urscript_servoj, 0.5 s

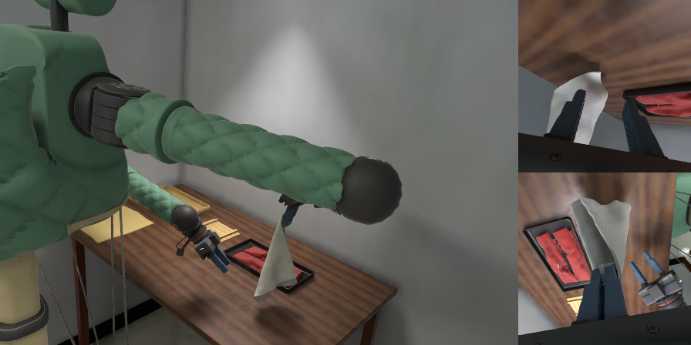R joints 83 79 -102 127 89 -64 -45, 561 -371 348, 0 28 -96, -100 0 -1, 3. L joints 41 24 -93 116 9 -56 54, 477 -200 134, 38 -58 -72, 78 62 -9, 44. Torso joints 935. Base. Camera -443 -1088 957, 71 60 -35, 67 -74 9
servoj([1.4537, 1.3755, -1.7753, 2.2082, 1.5470, -1.1190, -0.7799]) # right
rq_move(248) # right
servoj([0.7125, 0.4103, -1.6293, 2.0243, 0.1543, -0.9778, 0.9454]) # left
rq_move(154) # left
set_torso([0.935])
set_base([0.000, 0.000, 0.0000])

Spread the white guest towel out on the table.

servoj([1.4691, 1.3667, -1.7621, 2.2230, 1.5386, -1.1677, -0.7475]) # right
rq_move(255) # right
servoj([0.7339, 0.4042, -1.6566, 2.0042, 0.1506, -0.9323, 0.8870]) # left
set_base([0.000, 0.000, 0.0002])
